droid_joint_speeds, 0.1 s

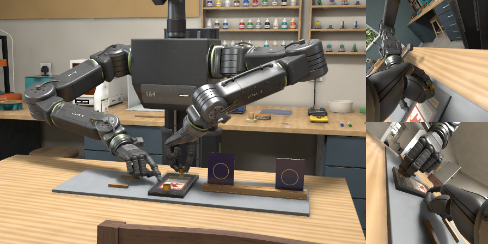R joints 66 30 -95 107 12 -29 60, 484 79 5, 26 37 -89, 52 73 45, 0, tips 28 65 79, 24 92 102, 4 34 54, -8 32 50, -19 31 46. L joints 98 53 -115 107 126 -55 -74, 420 154 39, 0 1 -100, 33 94 1, 10, tips 14 -29 104, 19 -51 105, 4 -51 105, -8 -34 48, -18 -34 43. Torso joints 678. Base. Camera 1484 536 354, -93 -33 -17, -34 94 0

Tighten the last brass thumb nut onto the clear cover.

[0.00, 0.00, 0.00, 0.01, 0.00, 0.00, 0.00, 1.00, 0.000, 0.000, 0.000, 0.000, 0.000, 0.000, 0.000, 0.000, 0.000, 0.000, 0.000, 0.000, 0.000, 0.000, 0.000, 0.06, -0.66, -0.12, -0.56, 0.16, -1.08, -1.67, 1.00, 0.000, 0.000, 0.000, 0.000, 0.000, 0.000, 0.000, 0.000, 0.000, 0.000, 0.000, 0.000, 0.000, 0.000, 0.000, 0.000, 0.000, 0.000, 0.00]
